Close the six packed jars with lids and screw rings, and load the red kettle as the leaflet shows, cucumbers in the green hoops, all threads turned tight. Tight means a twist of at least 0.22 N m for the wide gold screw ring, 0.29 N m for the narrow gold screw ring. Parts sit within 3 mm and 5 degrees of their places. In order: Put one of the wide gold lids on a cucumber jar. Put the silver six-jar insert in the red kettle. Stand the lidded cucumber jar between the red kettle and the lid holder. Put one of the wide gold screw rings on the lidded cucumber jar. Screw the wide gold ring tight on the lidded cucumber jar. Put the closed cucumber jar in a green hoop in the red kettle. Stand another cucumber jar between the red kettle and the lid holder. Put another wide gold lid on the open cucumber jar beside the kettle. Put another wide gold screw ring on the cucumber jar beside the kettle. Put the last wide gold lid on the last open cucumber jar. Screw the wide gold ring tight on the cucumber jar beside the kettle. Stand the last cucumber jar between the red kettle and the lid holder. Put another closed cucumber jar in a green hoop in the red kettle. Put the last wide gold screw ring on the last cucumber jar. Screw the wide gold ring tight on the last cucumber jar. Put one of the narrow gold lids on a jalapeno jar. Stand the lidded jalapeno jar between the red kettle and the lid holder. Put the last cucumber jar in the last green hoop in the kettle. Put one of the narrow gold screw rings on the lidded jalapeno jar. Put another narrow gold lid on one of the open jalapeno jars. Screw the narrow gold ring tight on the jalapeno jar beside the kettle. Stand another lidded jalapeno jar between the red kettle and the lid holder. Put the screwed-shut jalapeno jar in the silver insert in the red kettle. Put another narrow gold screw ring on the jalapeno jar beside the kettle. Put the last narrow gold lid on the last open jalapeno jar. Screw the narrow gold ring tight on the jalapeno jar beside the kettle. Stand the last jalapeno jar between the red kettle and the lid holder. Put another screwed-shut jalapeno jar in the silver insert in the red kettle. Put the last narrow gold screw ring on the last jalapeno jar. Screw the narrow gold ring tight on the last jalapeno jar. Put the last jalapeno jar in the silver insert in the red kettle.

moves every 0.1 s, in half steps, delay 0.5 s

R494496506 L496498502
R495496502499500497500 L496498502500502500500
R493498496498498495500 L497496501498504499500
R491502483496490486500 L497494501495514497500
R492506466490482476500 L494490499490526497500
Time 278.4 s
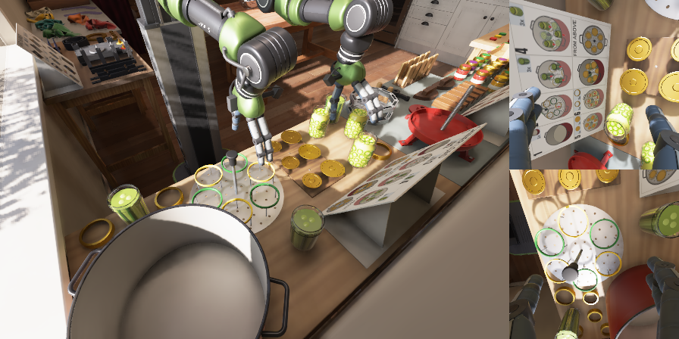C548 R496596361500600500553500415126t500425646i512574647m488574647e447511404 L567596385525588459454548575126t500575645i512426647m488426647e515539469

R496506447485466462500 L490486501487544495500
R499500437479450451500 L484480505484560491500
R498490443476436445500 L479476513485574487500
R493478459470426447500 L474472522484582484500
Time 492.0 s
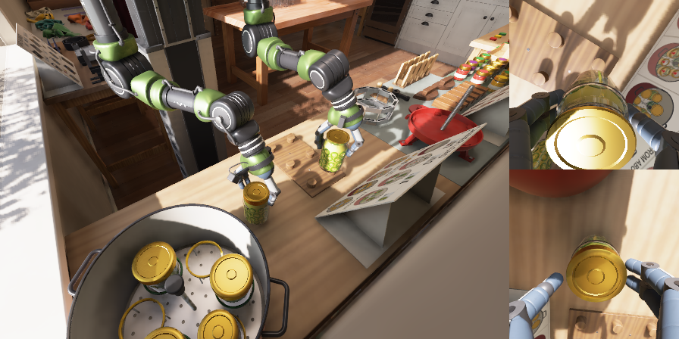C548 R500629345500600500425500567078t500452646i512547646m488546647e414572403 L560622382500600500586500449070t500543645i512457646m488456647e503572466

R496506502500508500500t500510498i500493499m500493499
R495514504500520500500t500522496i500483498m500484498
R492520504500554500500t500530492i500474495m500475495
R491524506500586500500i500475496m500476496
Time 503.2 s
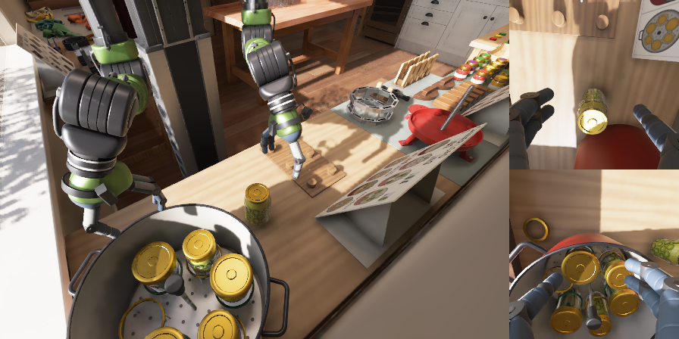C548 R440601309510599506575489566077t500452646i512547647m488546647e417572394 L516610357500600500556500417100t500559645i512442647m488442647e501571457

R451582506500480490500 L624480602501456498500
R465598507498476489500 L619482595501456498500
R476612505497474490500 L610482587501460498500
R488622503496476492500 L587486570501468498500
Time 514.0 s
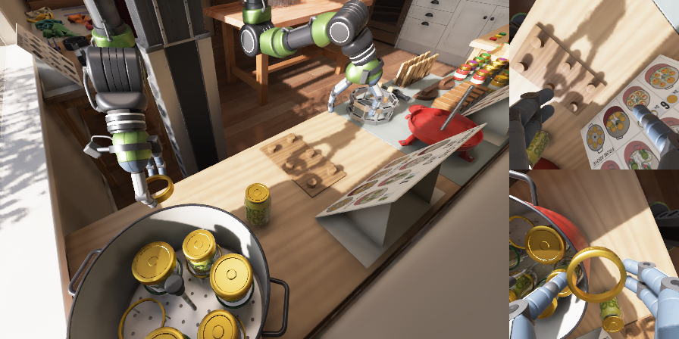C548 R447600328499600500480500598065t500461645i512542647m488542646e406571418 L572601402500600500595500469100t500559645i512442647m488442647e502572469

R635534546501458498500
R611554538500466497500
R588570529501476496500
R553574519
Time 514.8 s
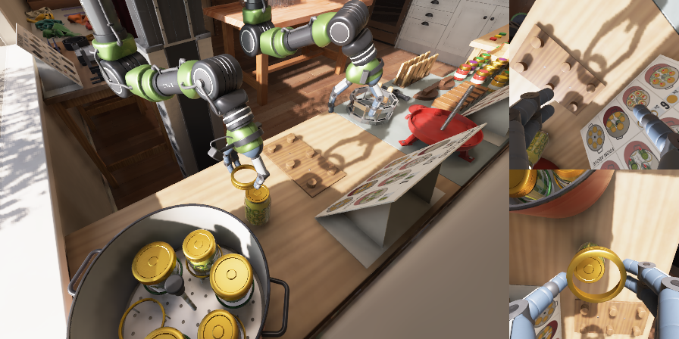C548 R495610343499600500428499570065t500461645i512542647m488542646e413572404 L572601402500600500595500469100t500559645i512442647m488442647e502572469

R499500502500500497500
R499500502
hold
hold
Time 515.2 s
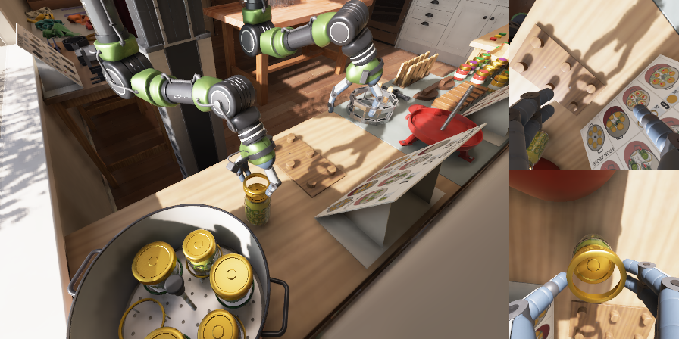C548 R500620345499600500425499567065t500461645i512542647m488542646e415572403 L572601402500600500595500469100t500559645i512442647m488442647e502572469

R498510499
R500522497
R500530497
R501530498
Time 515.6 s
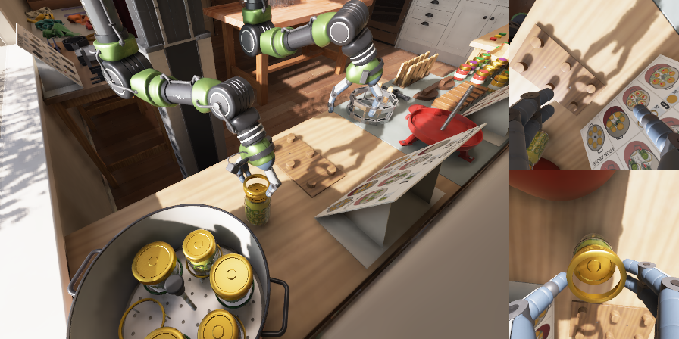C548 R500621345500600500425500567065t500461645i512542647m488542646e414572403 L572601402500600500595500469100t500559645i512442647m488442647e502572469

R500524500
R499518502
hold
hold
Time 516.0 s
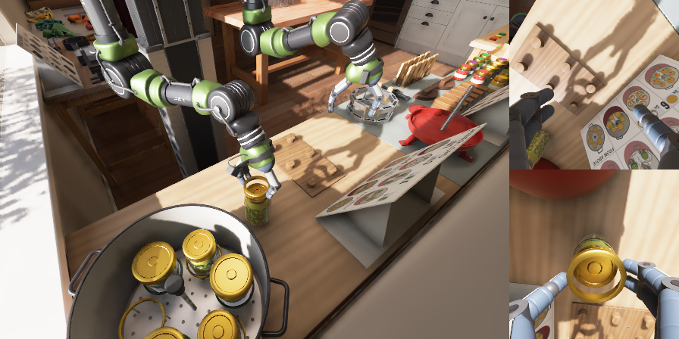C548 R501623345500600500425500567065t500461645i512542647m488542646e414572403 L572601402500600500595500469100t500559645i512442647m488442647e502572469

hold
R498504503500508500500
R498508503500520500500
R495510504500556500500
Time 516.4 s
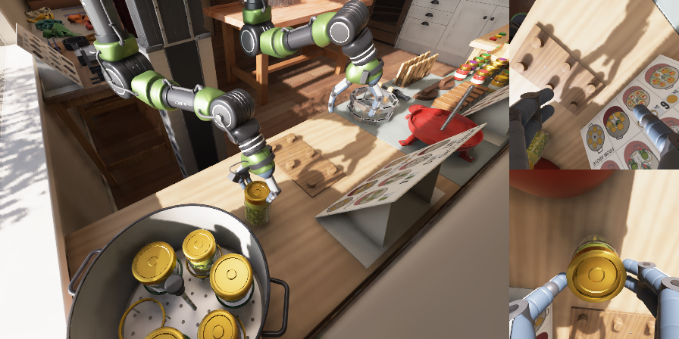C548 R501627345500600500425500567065t500461645i512542646m488542646e414572403 L572601402500600500595500469100t500559645i512442647m488442647e502572469

R494512505500590500500
R492512504500616500500
R493512503499626502500
R496512502499628502500
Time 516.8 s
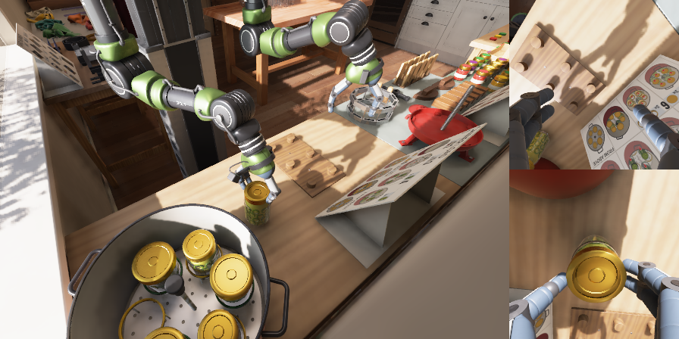C548 R501627345500600500427500568065t500460645i512542646m488542646e415572402 L572601402500600500595500469100t500559645i512442647m488442647e502572469

R496512502499628502500
R496512502499630502500
R495510504499626502500
R496506502499608502500
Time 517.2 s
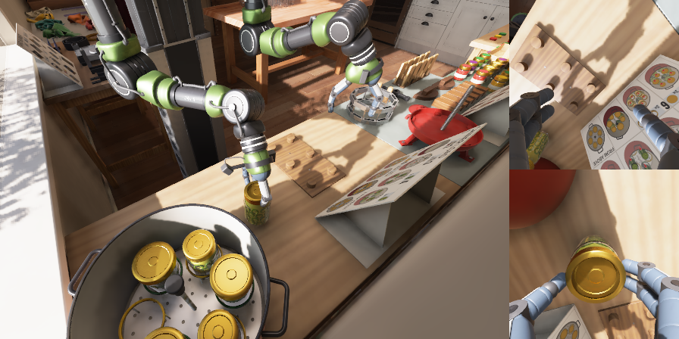C548 R500628345500600501470499595065t500460645i512541646m488541646e417572401 L572601402500600500595500469100t500559645i512442647m488442647e502572469

R497502500500584503500
R497502500500552503500
hold
hold
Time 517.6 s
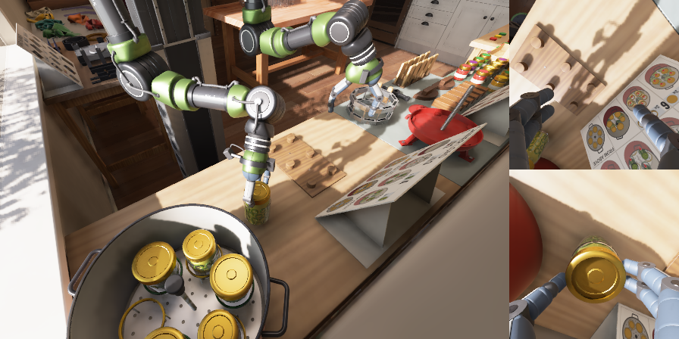C548 R500628345501600500544499590065t500460645i512541646m488541646e427571397 L572601402500600500595500469100t500559645i512442647m488442647e502572469

hold
hold
R499500502t500524495i500480497m500481497
Rt500508499i500493500m500494500
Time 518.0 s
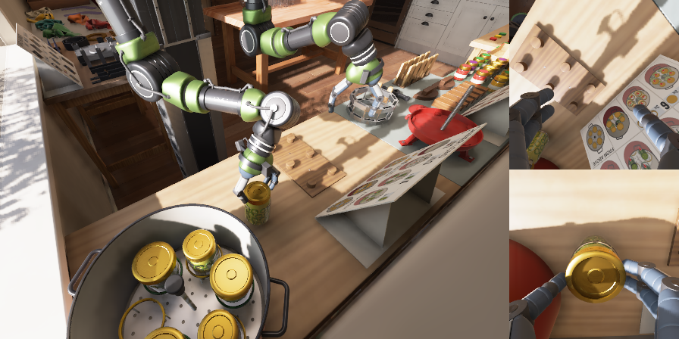C548 R500628345501600500578499562065t500460645i512542646m488541646e435569393 L572601402500600500595500469100t500559645i512442647m488442647e502572469

R500498500499492502500t500499500i500501500m500501500
R500498500499476502500t500498500i500502500m500502500
R500500500500444500500t500497500i500503500m500503500
R500500500500412500500t500497500i500504500m500504500
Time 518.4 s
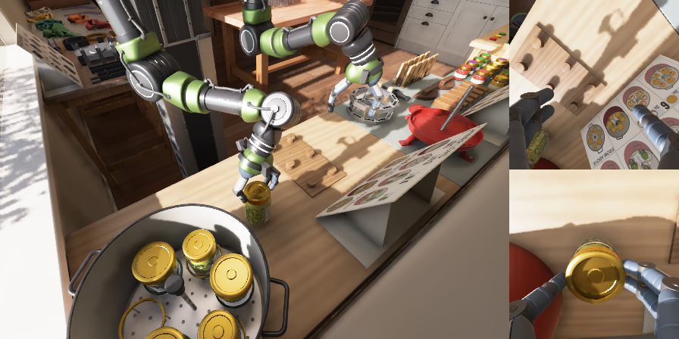C548 R500628345500600500580499560065t500460645i512542646m488541646e436569393 L572601402500600500595500469100t500559645i512442647m488442647e502572469

R499500502498392499500t500495500i500504500
R499498502498384499500i500502500
R499498502498382499500
R500498500498380499500t500499501
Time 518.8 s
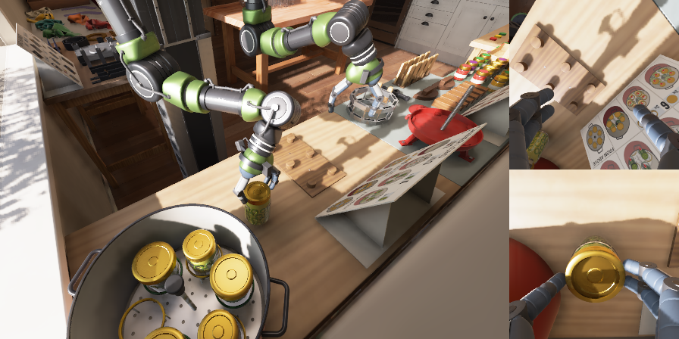C548 R500628345500600500575500566070t500457645i512544646m488543646e435569393 L572601402500600500595500469100t500559645i512442647m488442647e502572469

R500498500500380497500t500500501
R500498500500382497500
R500498500500392497500
R500498500500408497500
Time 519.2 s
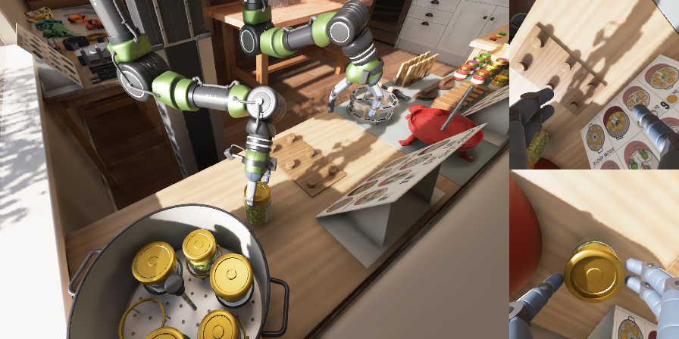C548 R500628345499600501522499598077t500452645i512547646m488547646e427571397 L572601402500600500595500469100t500559645i512442647m488442647e502572469

R500498500500440497500
R500498500500470497500
hold
R499500502498498499500
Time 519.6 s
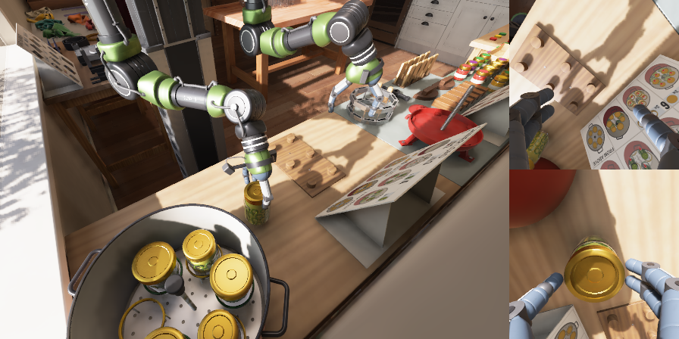C548 R501628345499600501452499588078t500452646i512547646m488547646e418572401 L572601402500600500595500469100t500559645i512442647m488442647e502572469

hold
hold
R497498500t500504500i500495501m500495501
Rt500512500i500487501m500487501
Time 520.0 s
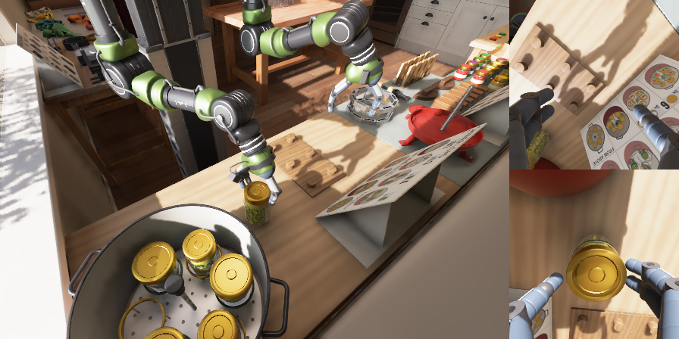C548 R501628345500600500426500567078t500452646i512547646m488547646e415572403 L572601402500600500595500469100t500559645i512442647m488442647e502572469

hold
R499498502t500502500i500499500m500499500
R499504502500508500500t500510499i500493499m500493499
R499508502500520500500t500522495i500483497m500483497
